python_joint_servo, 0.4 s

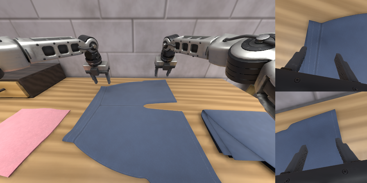R joints 109 9 -121 38 -68 67 -154, 693 -156 900, 42 -1 -91, -2 -100 0, 66. L joints 110 28 -109 64 -78 78 -147, 612 206 887, 26 0 -97, -1 -100 0, 66. Torso joints 237. Base. Head 0 33. Camera 129 0 1130, 84 0 -54, 0 -100 0
right.servo_j([1.911, 0.157, -2.107, 0.656, -1.185, 1.170, -2.681])
right.gripper.move(0.066)
left.servo_j([1.929, 0.497, -1.894, 1.122, -1.370, 1.356, -2.564])
left.gripper.move(0.066)
torso.move(0.237)
base.move(0.000, 0.000, 0.000)
head.move(0.001, 0.575)

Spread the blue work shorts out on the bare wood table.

right.servo_j([1.864, 0.166, -2.128, 0.662, -1.239, 1.025, -2.655])
left.servo_j([1.901, 0.471, -1.931, 1.076, -1.381, 1.268, -2.581])
